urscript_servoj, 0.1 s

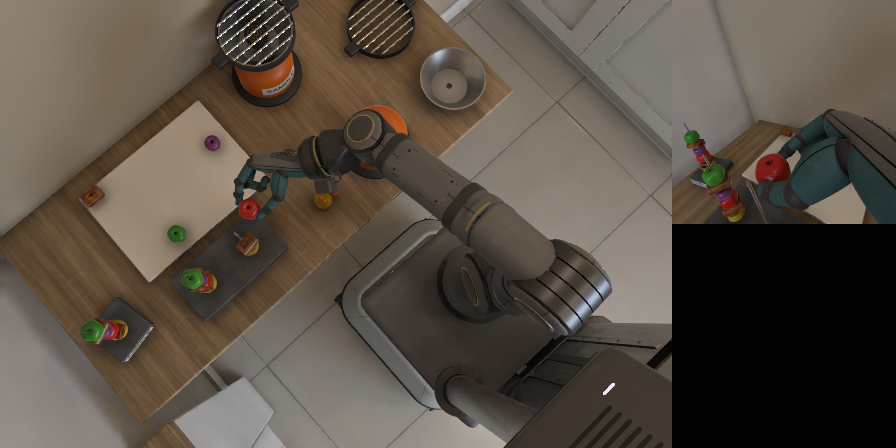R joints 23 -12 29 127 82 53 -36, 396 228 210, -21 80 -56, 97 25 0, 15, tips 13 18 104, 13 54 105, 5 38 53. Torso joints 529. Base. Camera 182 243 1084, 12 -11 -99, -66 -75 0
servoj([0.4067, -0.2156, 0.5130, 2.2233, 1.4397, 0.9251, -0.6343])
rq_move(207)
set_thumb([0.013, 0.018, 0.104])
set_index([0.013, 0.054, 0.105])
set_middle([0.005, 0.038, 0.053])
set_torso([0.529])
set_base([0.000, 0.000, 0.0000])

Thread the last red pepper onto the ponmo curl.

servoj([0.3693, -0.2180, 0.5586, 2.2244, 1.4752, 0.8569, -0.6182])
rq_move(255)
set_thumb([0.015, 0.029, 0.102])
set_index([0.014, 0.045, 0.102])
